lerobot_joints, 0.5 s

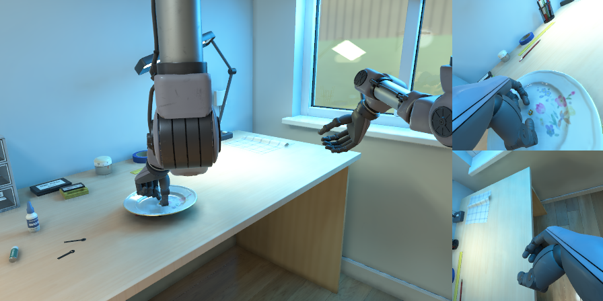R joints -4 6 106 30 -69 87, 478 -196 178, 31 86 -40, 44 -50 -75, 27, tips 15 26 124, 22 68 126, 5 68 125, -13 68 122, -33 69 110. L joints -9 0 82 -24 -43 42, 407 312 24, -1 -2 -100, -88 -48 2, 14, tips 16 -26 108, 23 -67 109, 5 -44 74, -11 -40 66, -27 -37 59. Torso joints 586. Base. Camera -456 217 430, 95 -11 -29, -12 -99 -2
{"right_j1.pos": -4.4, "right_j2.pos": 6.1, "right_j3.pos": 106.5, "right_j4.pos": 29.6, "right_j5.pos": -69.2, "right_j6.pos": 86.7, "right_grip.pos": 28, "right_thumb_x.pos": 14.9, "right_thumb_y.pos": 25.8, "right_thumb_z.pos": 123.9, "right_index_x.pos": 22.3, "right_index_y.pos": 68.0, "right_index_z.pos": 125.7, "right_middle_x.pos": 5.0, "right_middle_y.pos": 67.8, "right_middle_z.pos": 125.0, "right_ring_x.pos": -12.7, "right_ring_y.pos": 68.2, "right_ring_z.pos": 121.5, "right_little_x.pos": -32.7, "right_little_y.pos": 69.0, "right_little_z.pos": 109.6, "left_j1.pos": -9.1, "left_j2.pos": -0.3, "left_j3.pos": 82.5, "left_j4.pos": -24.2, "left_j5.pos": -43.1, "left_j6.pos": 42.3, "left_grip.pos": 15, "left_thumb_x.pos": 15.6, "left_thumb_y.pos": -26.0, "left_thumb_z.pos": 108.0, "left_index_x.pos": 22.7, "left_index_y.pos": -67.1, "left_index_z.pos": 109.2, "left_middle_x.pos": 5.0, "left_middle_y.pos": -43.5, "left_middle_z.pos": 74.1, "left_ring_x.pos": -11.3, "left_ring_y.pos": -40.0, "left_ring_z.pos": 65.8, "left_little_x.pos": -27.0, "left_little_y.pos": -37.5, "left_little_z.pos": 59.2, "t1.pos": 586.2, "forward.pos": 0.0, "left.pos": 0.0, "turn_left.pos": 0.0}

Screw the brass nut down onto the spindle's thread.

{"right_j1.pos": -4.4, "right_j2.pos": 6.0, "right_j3.pos": 106.5, "right_j4.pos": 29.6, "right_j5.pos": -69.2, "right_j6.pos": 86.7, "right_grip.pos": 28, "right_thumb_x.pos": 15.1, "right_thumb_y.pos": 26.6, "right_thumb_z.pos": 124.0, "right_index_x.pos": 22.7, "right_index_y.pos": 68.1, "right_index_z.pos": 125.7, "right_middle_x.pos": 5.0, "right_middle_y.pos": 67.7, "right_middle_z.pos": 125.0, "right_ring_x.pos": -12.8, "right_ring_y.pos": 68.7, "right_ring_z.pos": 121.5, "right_little_x.pos": -32.1, "right_little_y.pos": 68.5, "right_little_z.pos": 109.6, "left_j1.pos": 4.8, "left_j2.pos": -7.4, "left_j3.pos": 64.3, "left_j4.pos": -46.0, "left_j5.pos": -75.8, "left_j6.pos": 106.1, "left_grip.pos": 15, "left_thumb_x.pos": 15.7, "left_thumb_y.pos": -25.8, "left_thumb_z.pos": 108.0, "left_index_x.pos": 22.4, "left_index_y.pos": -67.2, "left_index_z.pos": 109.1, "left_middle_x.pos": 5.0, "left_middle_y.pos": -43.5, "left_middle_z.pos": 73.6, "left_ring_x.pos": -11.5, "left_ring_y.pos": -40.0, "left_ring_z.pos": 65.9, "left_little_x.pos": -27.4, "left_little_y.pos": -38.1, "left_little_z.pos": 59.5, "t1.pos": 586.2, "forward.pos": 0.0, "left.pos": 0.0, "turn_left.pos": 0.0}
